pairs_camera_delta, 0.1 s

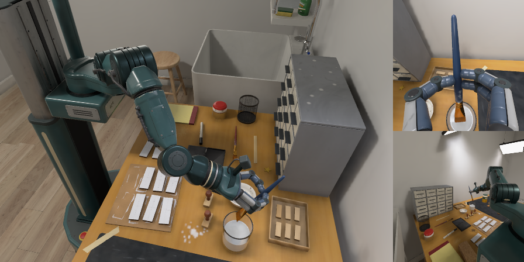R 158 148 617, 90 37 22, -9 66 -75, 7, tips 0 -12 107, 10 9 109, -10 10 109. Camera 746, 0 -75 -66

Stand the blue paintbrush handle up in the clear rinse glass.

position x=+0 y=+4 z=-2 rotation rx=-0.3 ry=+1.4 rz=+0.0 grip=-7 thumb thumb_x=+0 thumb_y=+5 thumb_z=-3 index index_x=+0 index_y=-4 index_z=-2 middle middle_x=+0 middle_y=-5 middle_z=-2
